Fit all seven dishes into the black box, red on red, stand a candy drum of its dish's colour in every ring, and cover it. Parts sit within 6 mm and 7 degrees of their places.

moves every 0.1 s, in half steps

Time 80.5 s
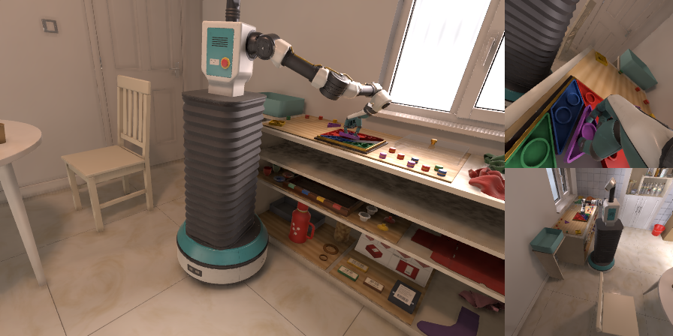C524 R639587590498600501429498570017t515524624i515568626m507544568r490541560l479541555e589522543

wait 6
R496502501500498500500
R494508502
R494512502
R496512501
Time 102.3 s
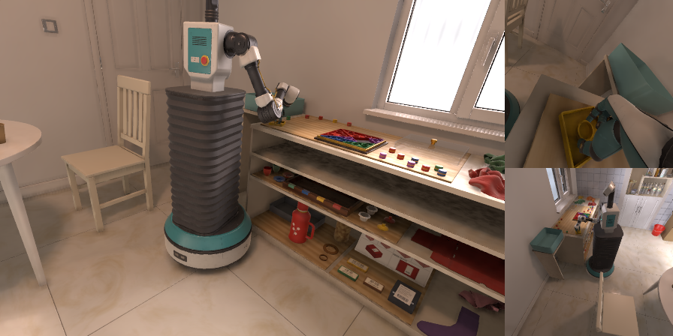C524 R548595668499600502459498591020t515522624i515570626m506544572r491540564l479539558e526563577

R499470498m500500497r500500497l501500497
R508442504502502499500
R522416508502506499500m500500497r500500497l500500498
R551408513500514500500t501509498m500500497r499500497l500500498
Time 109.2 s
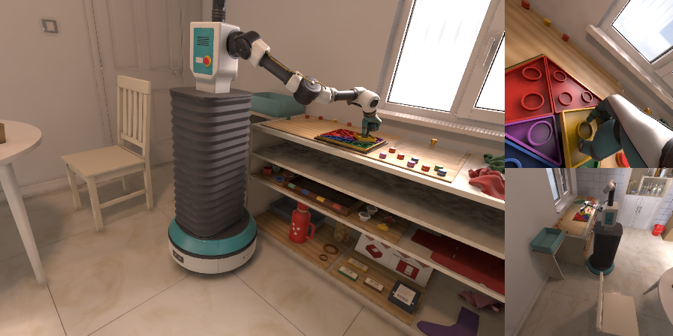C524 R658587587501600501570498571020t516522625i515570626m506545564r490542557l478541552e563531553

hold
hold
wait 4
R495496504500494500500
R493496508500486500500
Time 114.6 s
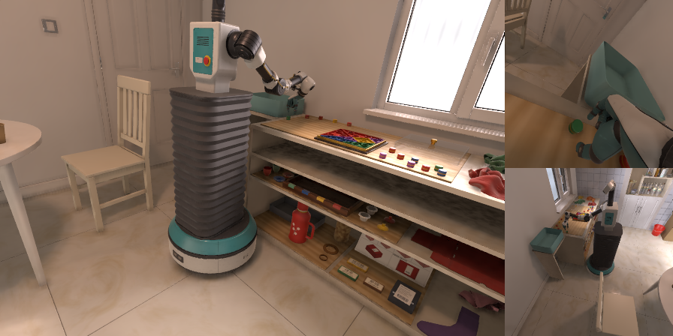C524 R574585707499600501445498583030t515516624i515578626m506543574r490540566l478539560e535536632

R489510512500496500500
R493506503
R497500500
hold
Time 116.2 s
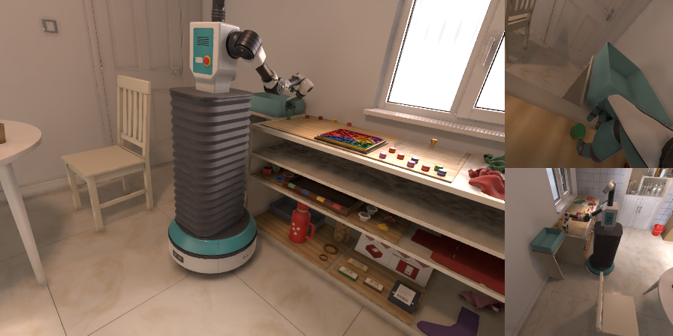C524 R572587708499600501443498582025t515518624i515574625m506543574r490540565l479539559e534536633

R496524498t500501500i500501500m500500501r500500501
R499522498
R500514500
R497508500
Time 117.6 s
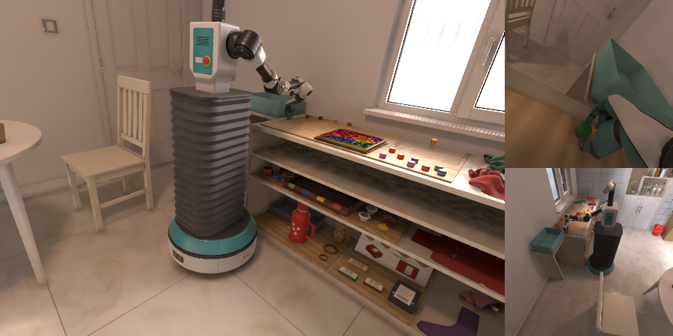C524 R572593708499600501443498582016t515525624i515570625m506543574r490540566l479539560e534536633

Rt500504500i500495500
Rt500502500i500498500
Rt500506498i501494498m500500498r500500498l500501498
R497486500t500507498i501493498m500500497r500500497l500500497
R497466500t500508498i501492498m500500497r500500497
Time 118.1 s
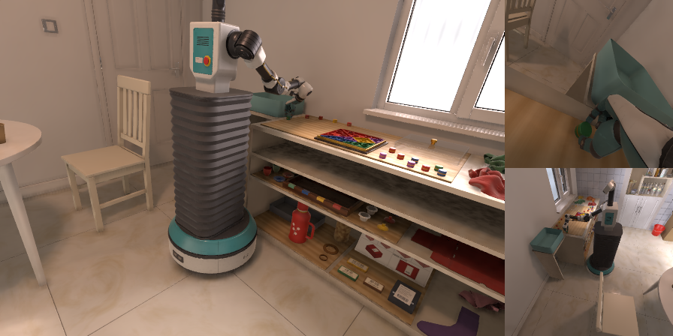C524 R572593708499600501443498582013t515527624i515568625m506544573r490540565l479539558e534536633

R504446486502504499500m500500497r500500497l501500497
R517436463502510499500m500500497r500500497
R536442433500516500500m500500497r500500497l501501498
R553462406498522501500
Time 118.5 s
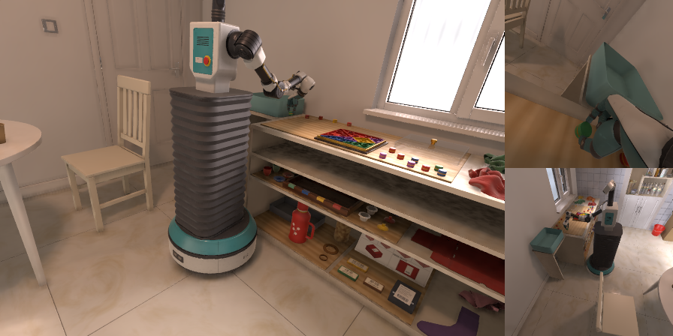C524 R575582702500600502448498585013t515527624i515568625m506544569r490540561l479539555e534542628

R565482389498526501500m500500497r500501497l500501498
R567494382500528500500
R567496382500528500500
R565498383500528500500t501508499m500501498r500501499l500501499
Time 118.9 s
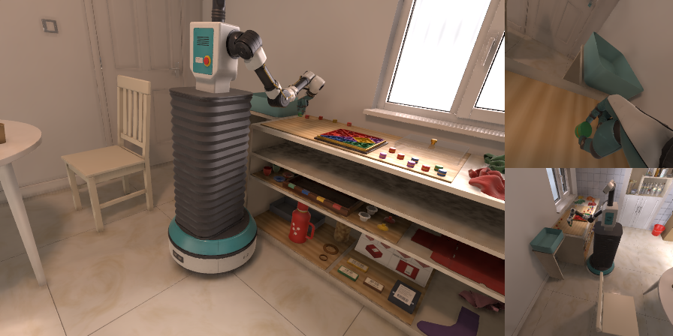C524 R588580680500600502464498593013t515527624i515568625m506544566r490541558l479540553e541551609

R567498385500528500500
R565498386500526500500
R565496383498526501500
R565496383498528501500
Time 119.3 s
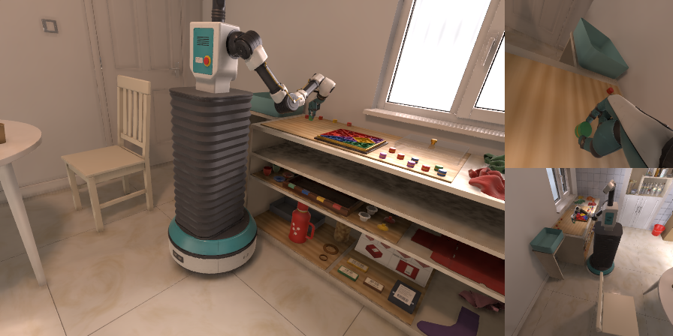C524 R602580657500600502481498598014t515527625i515568625m506545565r490542558l479541552e549552586

R567496382500528500500
R565496383500528500500
R565496383500528500500
R565498383500528500500
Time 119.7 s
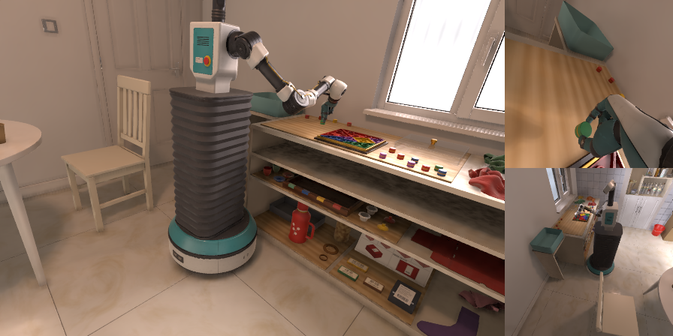C524 R615580634500600502501498600014t515527625i515568625m506545564r490542558l479541552e555545562

R567498385500528500500
R567496385499528498500
R567496385499528498500
R567496382499528498500
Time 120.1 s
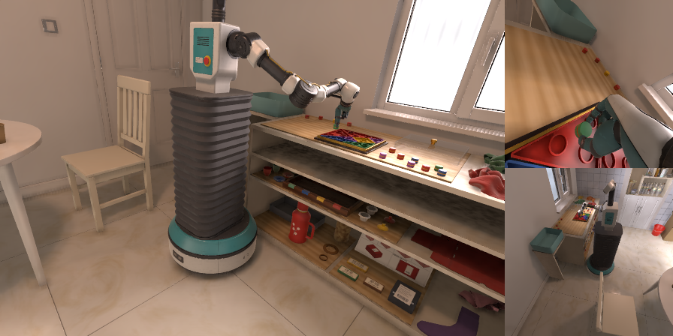C524 R628580612500600502519498598014t515527625i515568625m506545564r490542558l479541552e559532544

R567496382500528500500
R565496383500528500500
R564496385500528500500
R567498385499528498500
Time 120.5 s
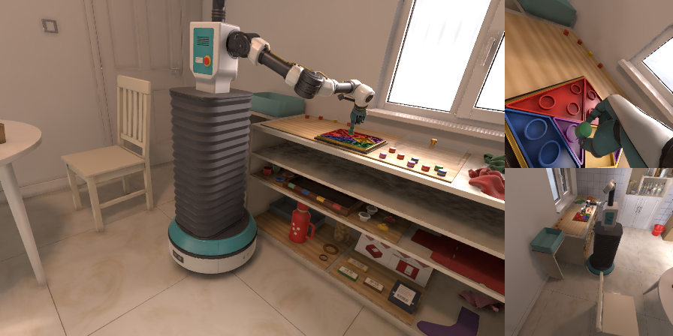C524 R642580589500600502537498593014t515527625i515568625m506545564r490542558l479541552e561521536

R560500393499526498500
R549506411499522498500
R534514437499516498500
R516520466
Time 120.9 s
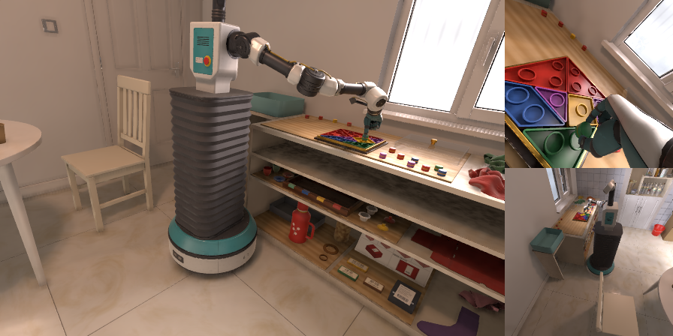C524 R653582571501600502551498586014t515527625i515568625m506545564r490542558l479541552e563521540

R503518487
R497510497
R494504499
R494498499500502500500
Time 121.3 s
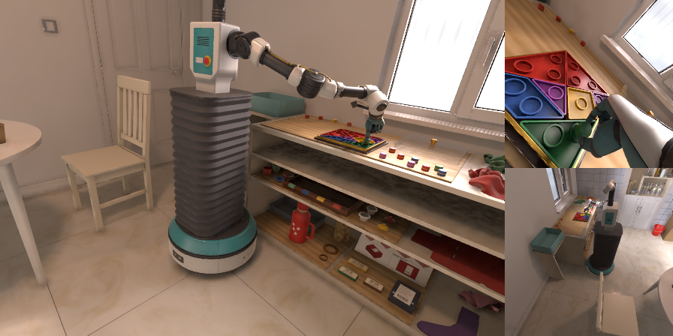C524 R654586569501600501552498586014t515527625i515568625m506545564r490542558l479541552e564522543

hold
R496494501
hold
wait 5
R493498501
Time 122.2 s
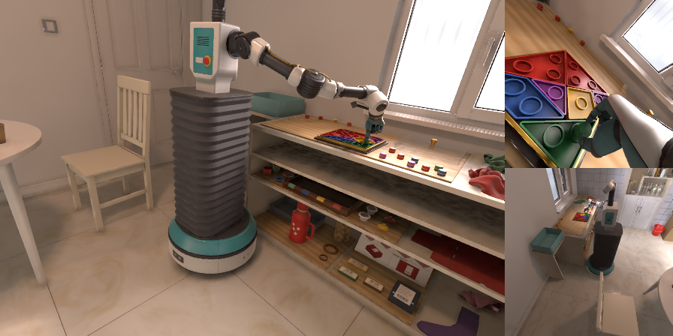C524 R654586569501600502552498585014t515527625i515568625m506545564r490542558l479541552e564522543

R492500499
R493506498
R494508499
R494510502
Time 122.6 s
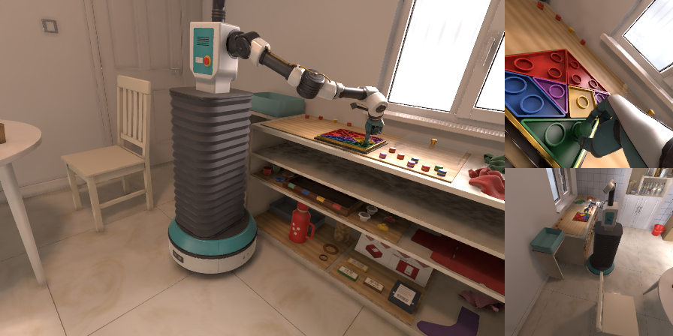C524 R653587569501600502552498585014t515527625i515568625m506545564r490542558l479541552e564523543

R494508502
R496506501
R496502501
R496498501
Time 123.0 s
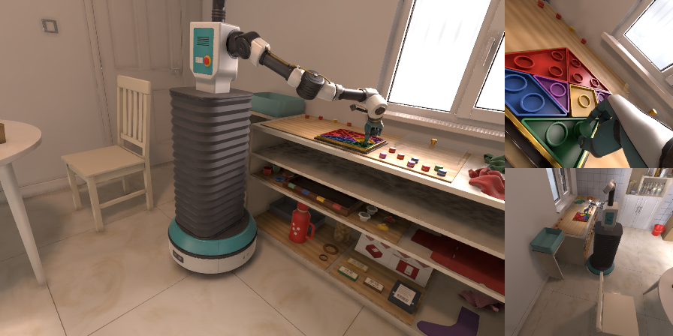C524 R653589569501600502552498585014t516527625i515568625m506545564r490542558l479541552e564524545

hold
hold
hold
hold
hold
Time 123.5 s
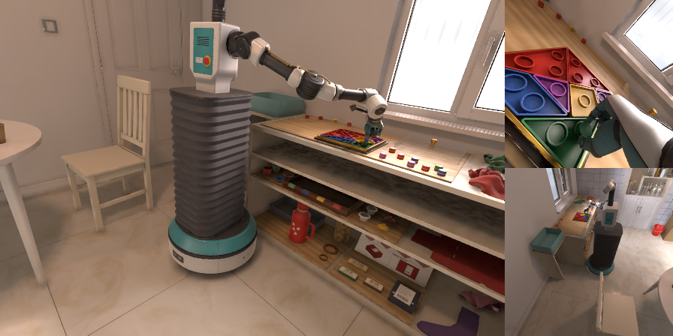C524 R653589569501600502552498585014t516527625i515568625m506545564r490542558l479541552e564524545

R491494502
hold
hold
hold
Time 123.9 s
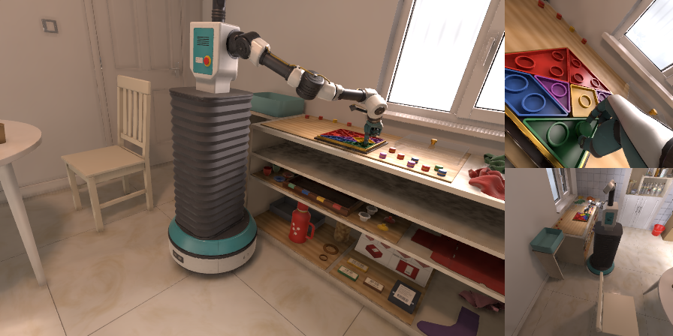C524 R653589569501600502552498585014t516527625i515568625m506545564r490542558l479541552e563524544

R496494501
hold
Rt500504499i500497500
R494492502t500499500i500499500
Rt500498500i500502500
R496492501t500496500i500504500
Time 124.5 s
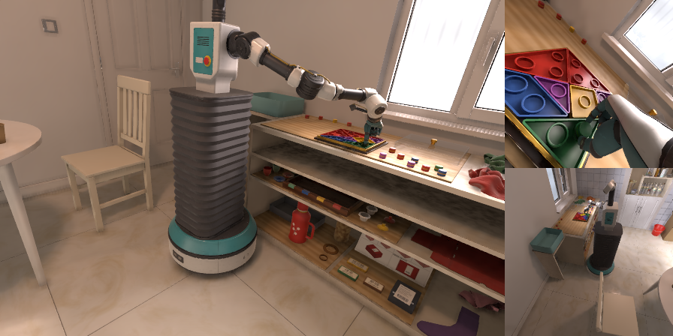C524 R653589569501600502552498585016t516526625i515569625m506545564r490542558l479541552e563524544

R494486499t500492500i500507500m500499502r500500502l500499502
R494474499t500493500i500505500m500499505r500499504l500500503
R495452507t500496500i500501500m500500506l500500503
R496428521499498498500m500500506r500500504l500500503
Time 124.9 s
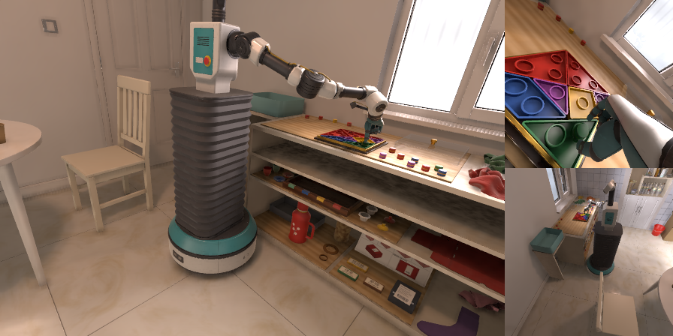C524 R653585569501600502552498585025t515519625i515575625m506544569r490541561l478541555e563522541

R499420552497496497500t500501500m500500505
R500430590497494493500r500500502
R502454624495494491500r500500502l500500501
R503476641494494489500
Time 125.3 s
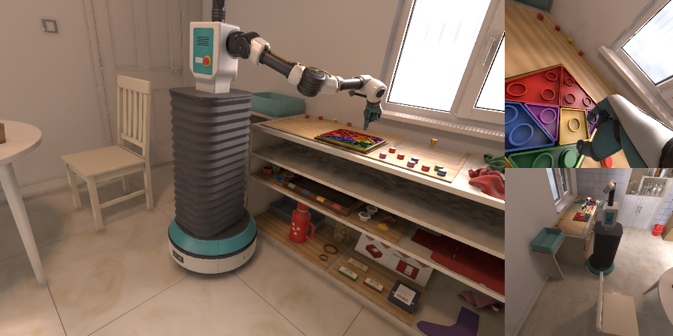C524 R654573584505600499549498587024t515519625i515574625m506544574r490541564l478541557e564522543

R505490637494494489500r500500502l500499501
R503496616495494491500r500499501
R502496586497496493500
R500496557498496494500l501499502
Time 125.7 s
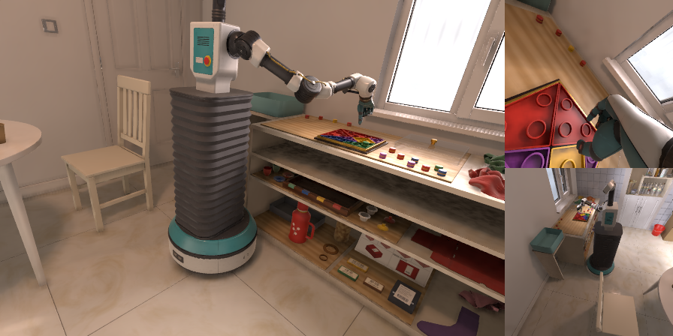C524 R655572607510599496546498589024t515519625i515574625m506544574r490540566l478540558e565531561

R498496532
R498496517
R498496507
hold
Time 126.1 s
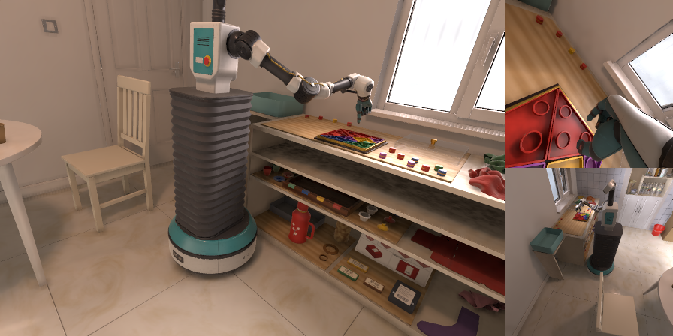C524 R656572612512599496545498589024t515519625i515574625m506544574r490540566l479539560e566532566

hold
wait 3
R497496497
hold
hold
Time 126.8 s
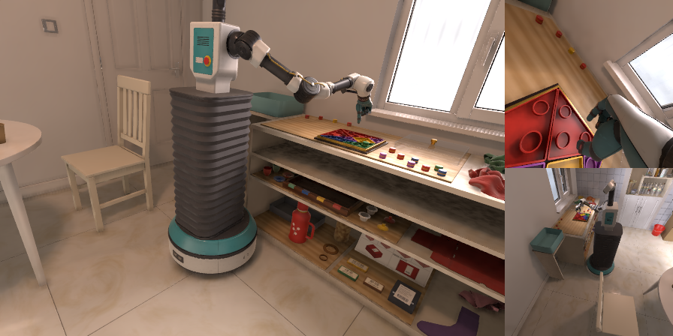C524 R656572612512599496545498589024t515519625i515574625m506544574r490540566l479539560e566532566

hold
hold
B499494506
B497485517
B496474529
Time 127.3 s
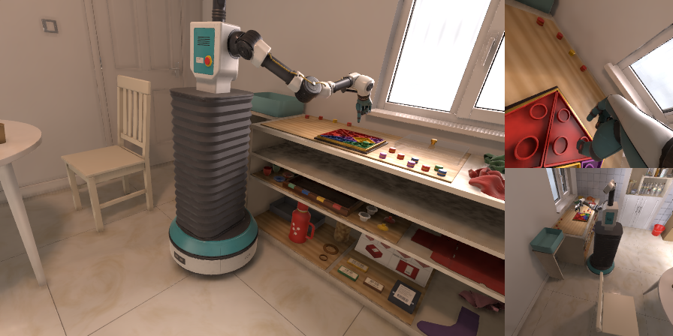C524 R657571615512599496542498591024t515519625i515574625m506544574r490540566l479539560e568532567

B495467537
B495463541
B495464541
B496467536
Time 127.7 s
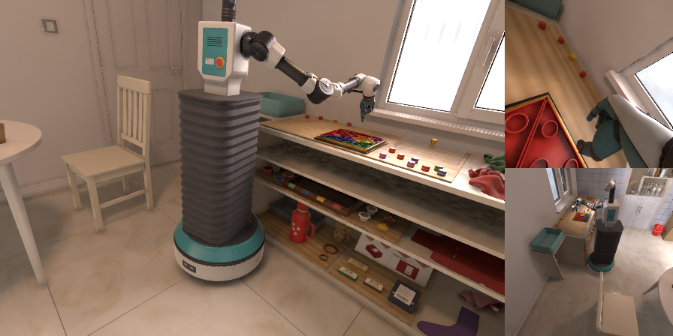C524 R666572627512599498531498595024t515519625i515574625m506544574r490540566l479539560e582532569

B496476527
B498486517
hold
hold
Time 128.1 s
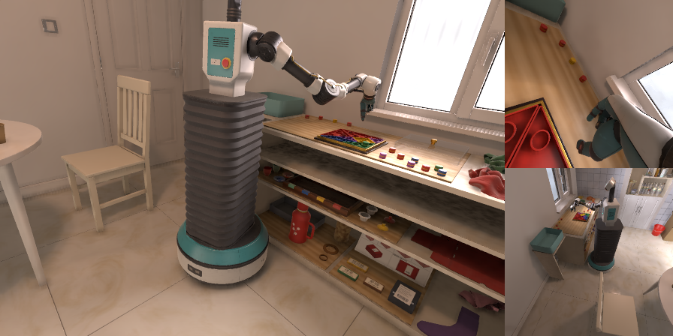C524 R668572632512599499527498596024t515519625i515574625m506544574r490540566l479539560e588532570

hold
hold
hold
hold
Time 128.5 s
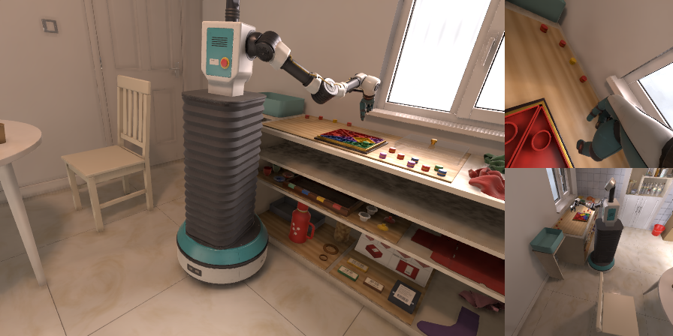C524 R668572632512599498528498596024t515519625i515574625m506544574r490540566l479539560e588532571

hold
hold
hold
hold
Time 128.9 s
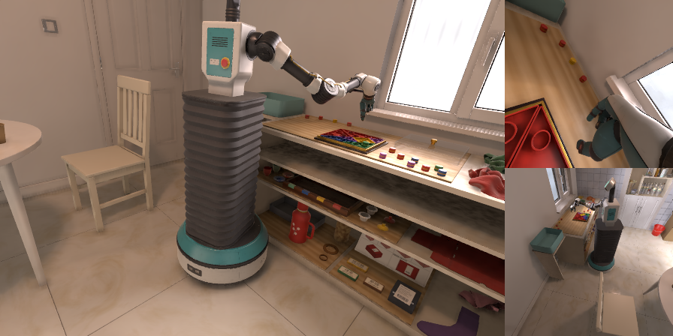C524 R668572632513599498528498596024t515519625i515574625m506544574r490540566l479539560e588532571

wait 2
R497494500
Re503504500
Re504510499
Re506514495
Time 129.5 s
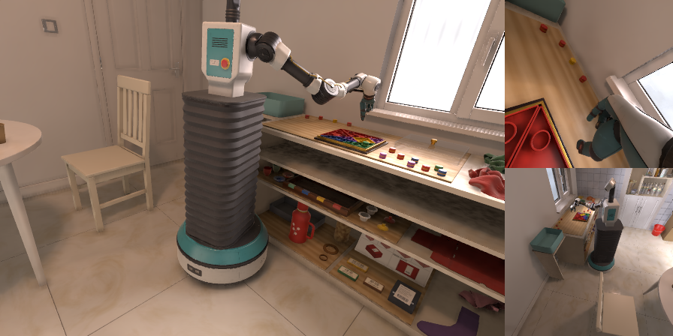C524 R668572632513599498528498596024t515519625i515574625m506544574r490540566l479539560e588533570

R496492498e507514497
Re509516495
Re509520495
R497494500e512524496
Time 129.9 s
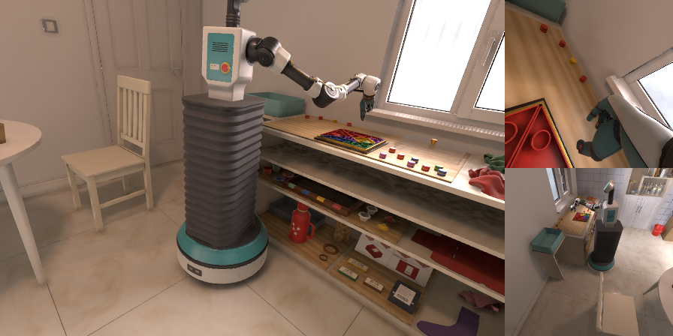C524 R668572632513599498528498596024t515519625i515574625m506544574r490540566l479539560e589537569

Re513526494
Re513528494
Re513528494
Re513528494
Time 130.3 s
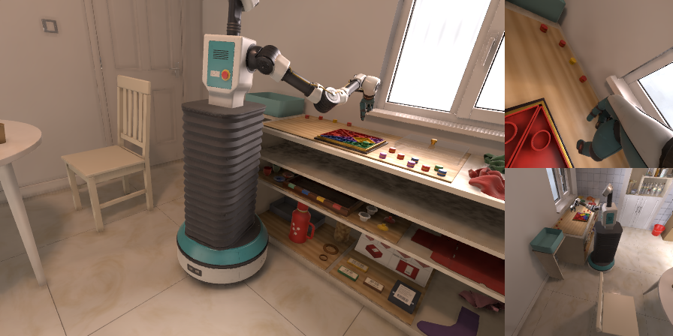C524 R668572632513599498528498596024t515519625i515574625m506544574r490540566l479539560e592542568

R496492498e515528496
Re515528496
Re516528497
Re514528499
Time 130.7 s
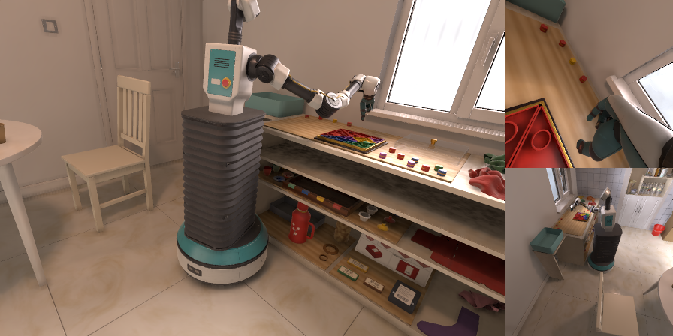C524 R668571632513599498528498596024t515519625i515574625m506544574r490540566l479539560e594548566

R497494500e516528500
Re516528500
Re515528503
Re515528503
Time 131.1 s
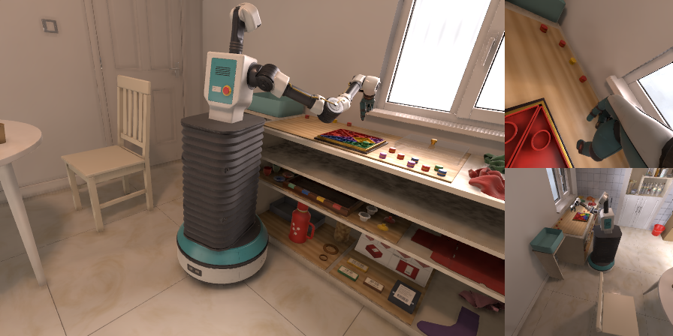C524 R668571632512599498528498596024t515519625i515574625m506544574r490540566l479539560e597554566

Re514528504
Re515528506
Re513530507
Re513528510
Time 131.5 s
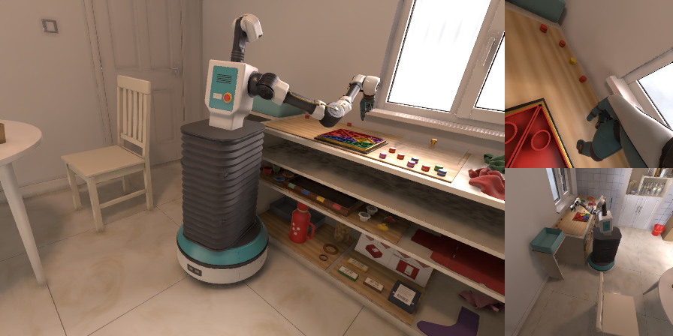C524 R668571632513599498528498596024t515519625i515574625m506544574r490540566l479539560e600559567

R497498500e510526510
Re510522510
Re508518509
R496498498e506516508
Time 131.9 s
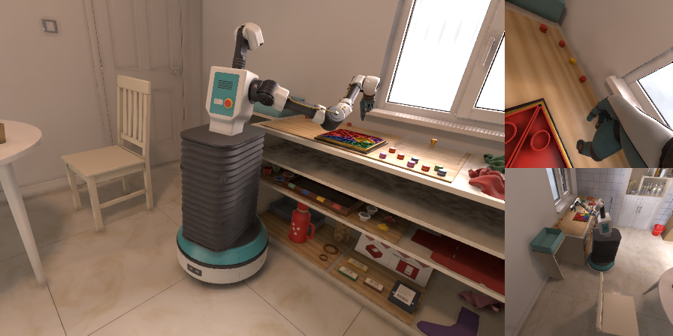C524 R668571632513599499528498596024t515519625i515574625m506544574r490540566l479539560e602563568

Re505514509
R496500498
hold
hold
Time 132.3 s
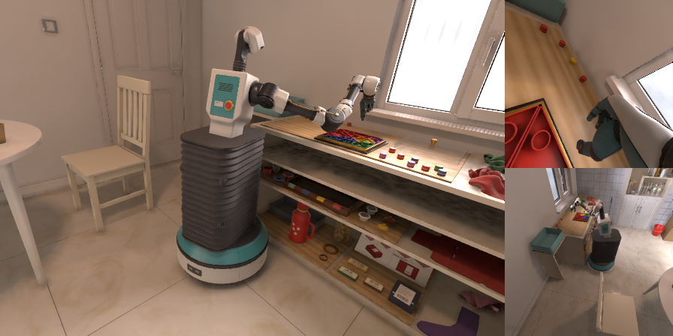C524 R668571632512599499528498596024t515519625i515574625m506544574r490540566l479539560e603565568

hold
R497500500
hold
hold
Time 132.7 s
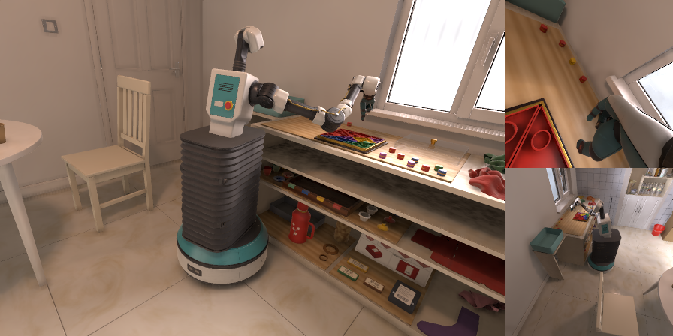C524 R668572632512599499528498596024t515519625i515574625m506544574r490540566l479539560e603565568

R498498520499498496500
R499498544498496491500
R503498577497492487500
R506498600495488484500
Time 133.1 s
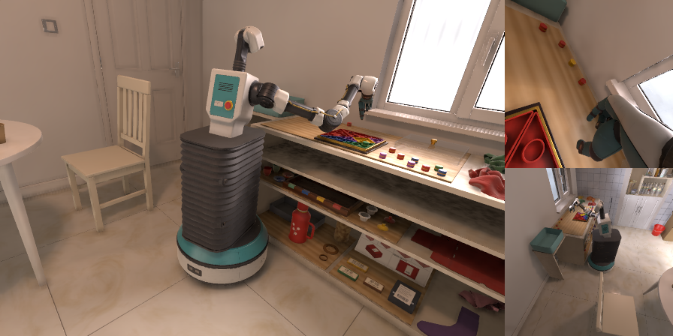C524 R669572639517599498525497597024t515519625i515574625m506544574r490540566l479539560e602569580

R505498621494486479500
R505498634496486475500
R506498639496486473500
R508502637496486473500
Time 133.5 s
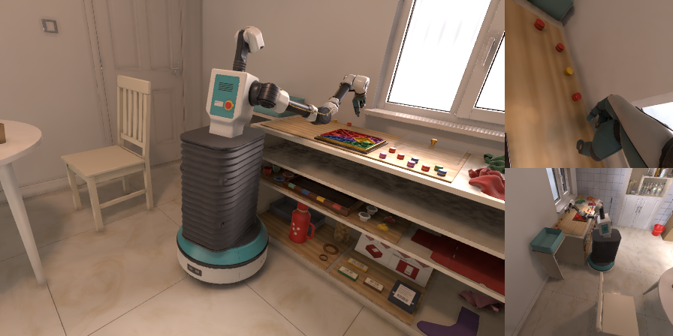C524 R671572664531595497516498599024t515519625i515574625m506544574r490540566l479539560e597568609

R508516635496484473500
R508534627497486474500
R505554599499488480500
R501562566499492486500
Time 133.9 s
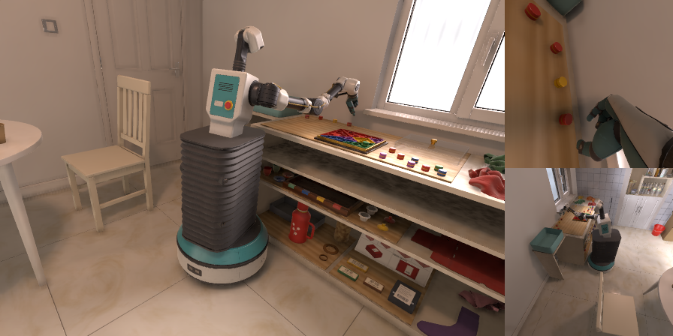C524 R674577689545589499506498600024t515520625i515574625m506544574r490540566l479539560e589560627

R501556530501496492500
R500540510
R498524501
R496512498
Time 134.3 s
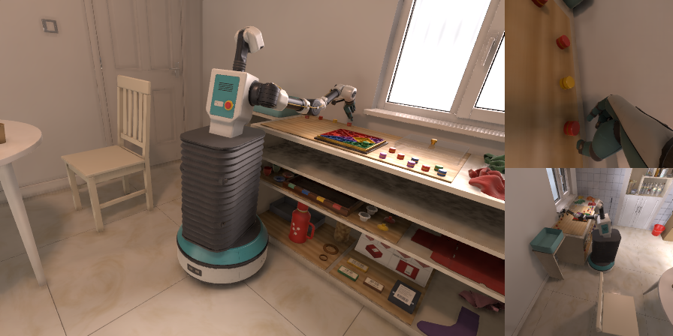C524 R674586693548588500504498600024t515520625i515574625m506544574r490540566l479539560e587562628

R496502498
hold
hold
hold
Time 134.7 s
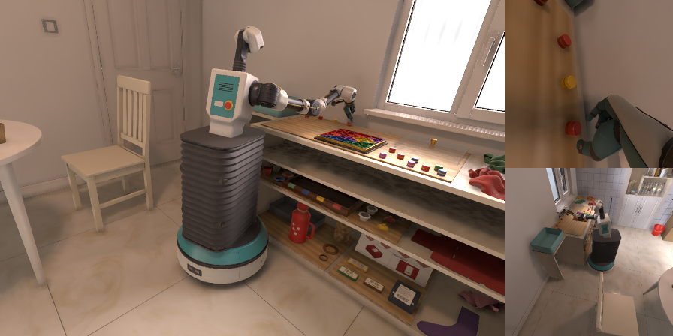C524 R674587693548588500504498600024t515520625i515574625m506544574r490540566l479539560e587562628

R496506498
R494516499
R494524499
R494522499
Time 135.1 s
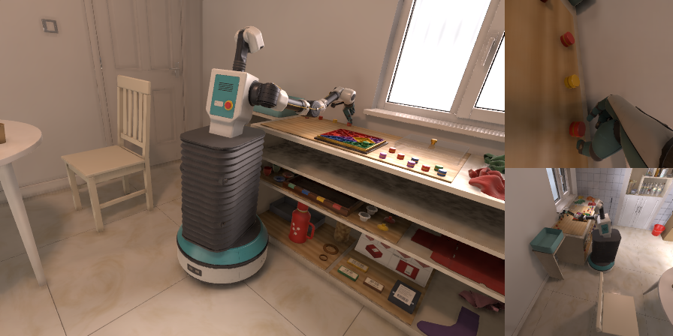C524 R674591693548588500504498600024t515520625i515574625m506544574r490540566l479539560e587564628

R496516498
R496508498
hold
hold
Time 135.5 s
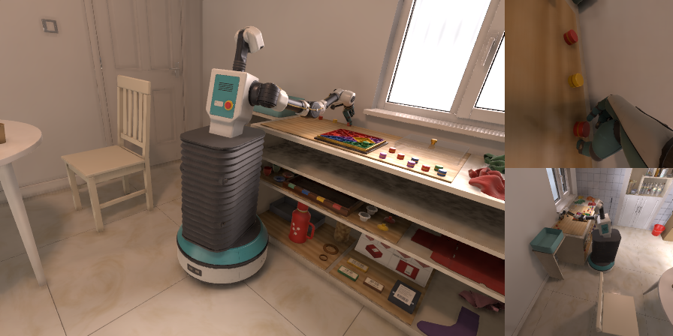C524 R674593693548588500504498600024t515520625i515574625m506544574r490540566l479539560e587565628

hold
Rt500506500i500495500
hold
Rt500506500i500495500
Rt500506500i500495500
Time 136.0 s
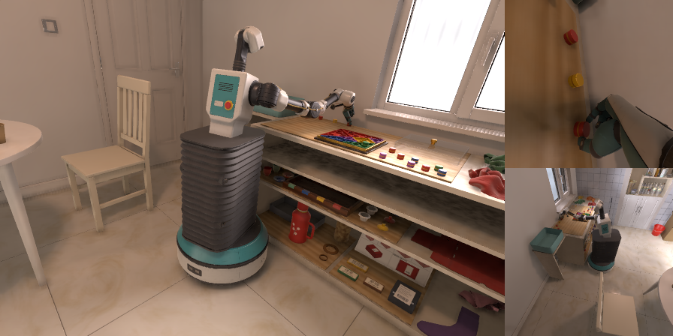C524 R674593693548588500504498600016t516525625i515569626m506544574r490540566l479539560e587565628

Rt500506500i500495500
Rt500503499i500497499
Rt500507498i501493498m500500498r500501498l500500498
Ri501492498m500500497r500500497
R496492498t500509498i501492498m500500497l501500497
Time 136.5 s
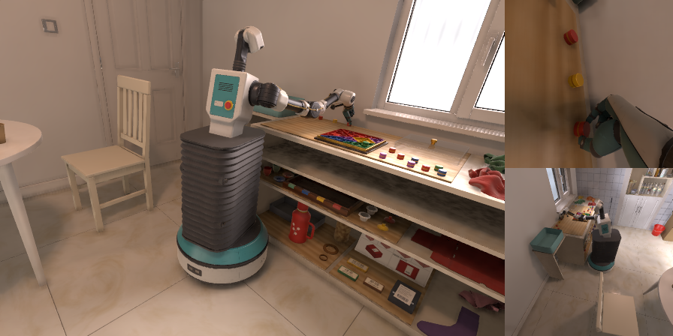C524 R674593693548588500504498600014t515527625i515568625m507544572r490540564l479539558e587565628

R495476497m500500497r500500497
R494454492m500500497r500500497l501500497
R495436468500492500500m500500497r500500497
R495432437500484500500
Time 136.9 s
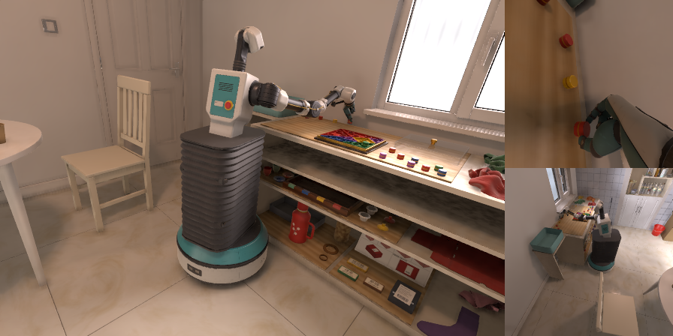C524 R674587692548588501503498600013t515527625i515567625m507544568r491540561l479539555e588564627

R498452396500472500500m500500497r499501498l500501498
R498474370500466500500
R497490356500460500500
R493494354500458500500t501508498m500501498r500501498l500501499
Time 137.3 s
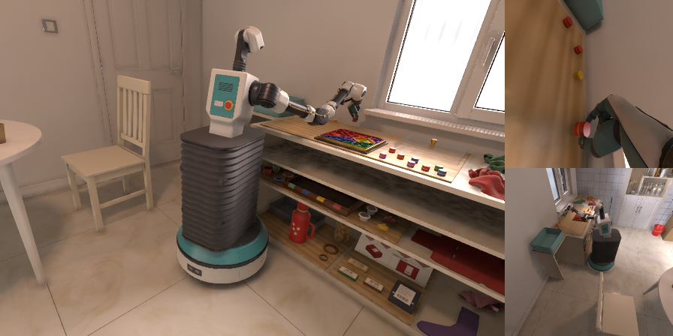C524 R674581673548588509486498599013t515527625i515567625m507544566r490541559l479540553e596572607

R495496353498458501500
R495496353498458501500
R496496354501460502500
R496496354501460502500
